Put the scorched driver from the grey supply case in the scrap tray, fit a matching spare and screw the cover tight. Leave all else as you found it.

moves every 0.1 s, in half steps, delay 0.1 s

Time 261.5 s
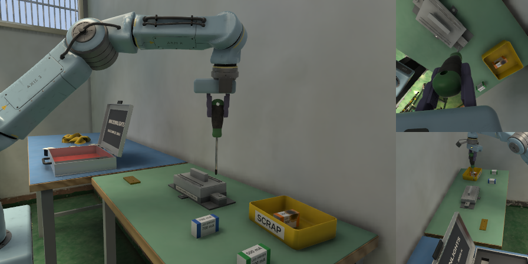C507 R517507420499598521600500504031e436464411

R467498530500396502500
R467500530500394500500
R470500528500394500500
R470500528500394502500
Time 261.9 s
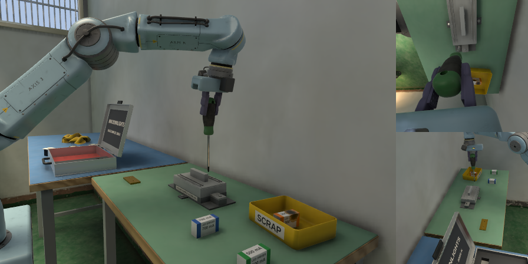C507 R510506426484598514568501573031e437464410

R472502528500394502500
R471500530500394500500
R474500528500394500500
R474500526500394500500
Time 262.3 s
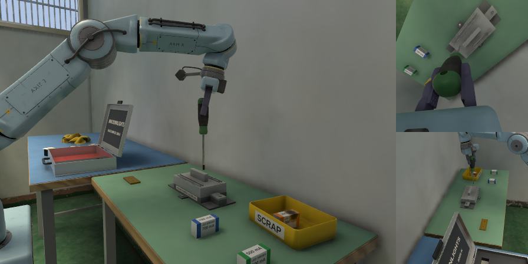C507 R503507433479598498494501600031e436464412

R474500526500394500500
R474498528500396500500
R477500531498396500500
R477500531498396500500
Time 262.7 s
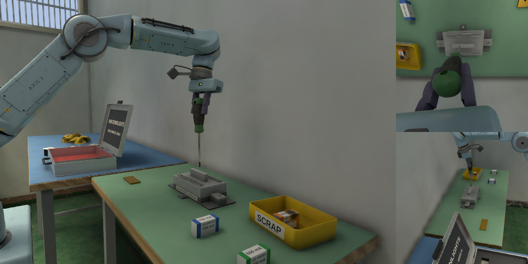C507 R498507439487598483423500564031e430459414

R475498531500394500500
R475498531500394500500
R477498531500396500500
R477500533500396502500
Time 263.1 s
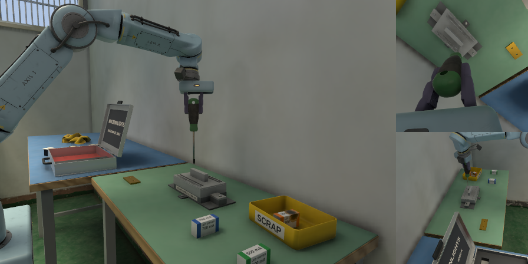C507 R492507445503598478401501489031e422454412

R479504531500398502500
R479508529500402500500
R482514524502406500500
R487522520502412500500
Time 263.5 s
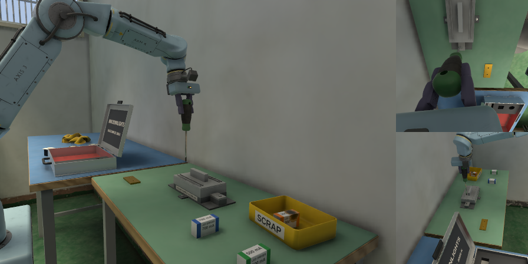C507 R488508452517598486437500423031e416449408

R494536513500424500500
R497542506500436500500
R500528502500462500500
R500510500
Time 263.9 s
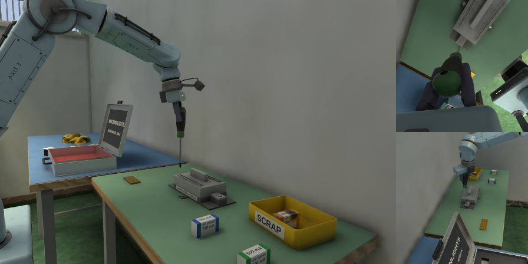C507 R486515456522598499491501400031e415447403

hold
hold
hold
R500498500
R504502499
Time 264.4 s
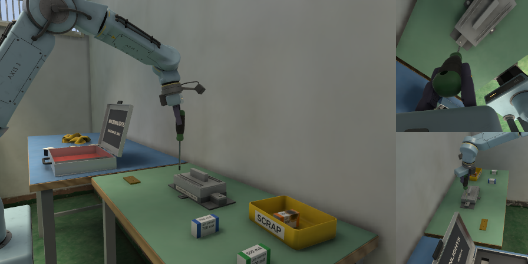C507 R486516456522598500496501400031e415447403

R513510496
R515514494
R507514497
R500514500
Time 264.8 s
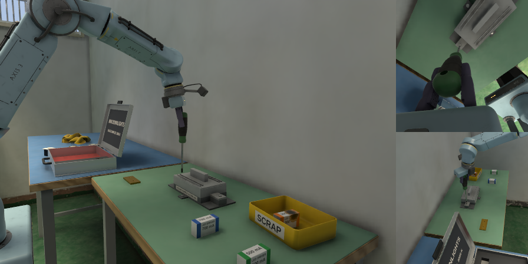C507 R488518455522598500496501400031e417448403

R500516500
R498514500500512500500
R494506499500534500500
R492504501500560500500
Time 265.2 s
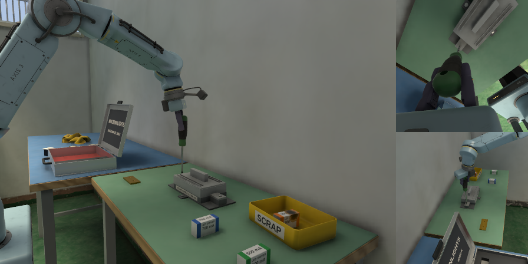C507 R487521455522598498489501401031e418448403

R488504502500584500500
R485504506500600500500
R486504510500610500500
R488504512502616500500
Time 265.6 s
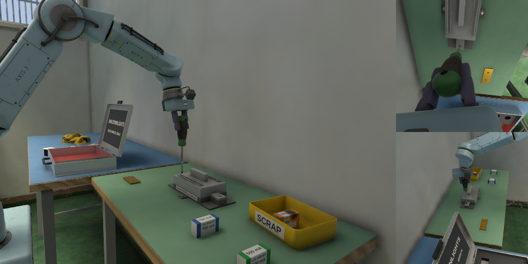C507 R485521455516598485430501428031e417450410

R490504515502620500500
R492504515500620498500
R495504518500618498500
R499504518500618500500
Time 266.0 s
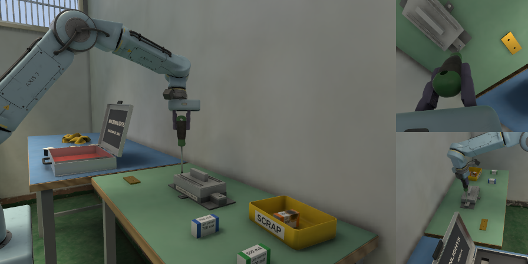C507 R483521459499598478400501509031e420455419

R506504517500618500500
R508504515500620500500
R512504512500618498500
R515504510500618500500
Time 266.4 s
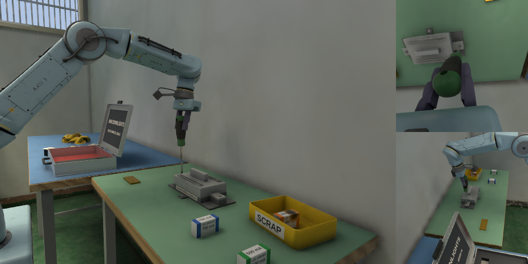C507 R484521462482598488445500584031e425460424

R517504507500618500500
R516506502500614500500
R516506500498610500500
R516506498498608500500
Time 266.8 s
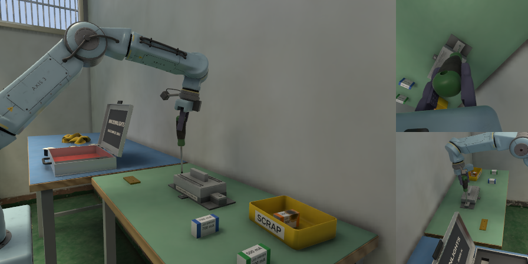C507 R488521463479598507529500596031e426461425

R515506492500608500500
R514504490500608500500e468486513
R512504488498606500500
R508504487498604500500
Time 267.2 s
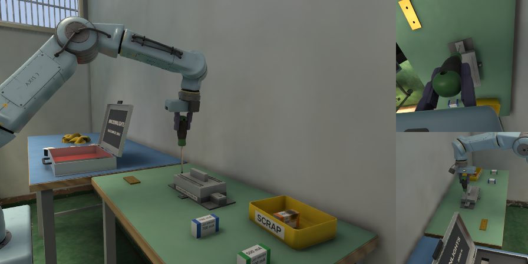C507 R491521462490597520590500544031e420458426

R504504484500604500500
R502504484500604500500
R500504486498602502500
R496504485498602502500
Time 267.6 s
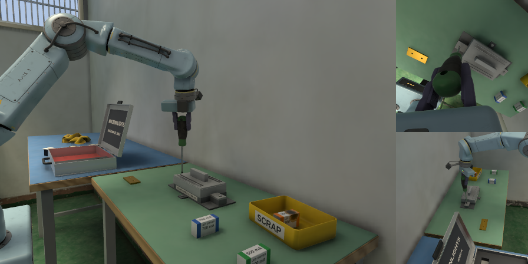C507 R492521458507597522595500468031e411455430

R492504485500602500500
R490504486500604500500
R489504490498604502500
R487502494498604500500
